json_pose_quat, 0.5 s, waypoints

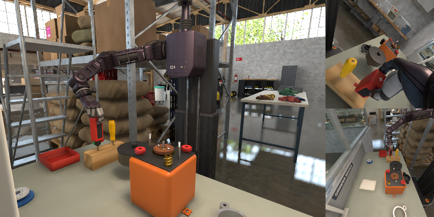R 484 -198 210, 0 0 -100, -7 100 0, 38, tips 12 12 104, 20 63 105, 6 63 105, -8 35 47, -18 35 43. Base. Camera 904 507 409, -78 -60 -18, -61 79 0
{"arm": {"position": [0.484, -0.198, 0.210], "rotation": [0.002, 0.034, -0.999, -0.002], "gripper": 0.038, "thumb": [0.012, 0.012, 0.104], "index": [0.020, 0.063, 0.105], "middle": [0.006, 0.063, 0.105], "ring": [-0.008, 0.035, 0.047], "little": [-0.018, 0.035, 0.043]}, "base": [0.000, 0.000, 0.000]}

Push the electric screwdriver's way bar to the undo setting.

{"arm": {"position": [0.484, -0.198, 0.211], "gripper": 0.063, "thumb": [0.012, 0.001, 0.105], "index": [0.020, 0.077, 0.105], "middle": [0.006, 0.077, 0.105], "ring": [-0.008, 0.034, 0.050], "little": [-0.018, 0.034, 0.045]}}
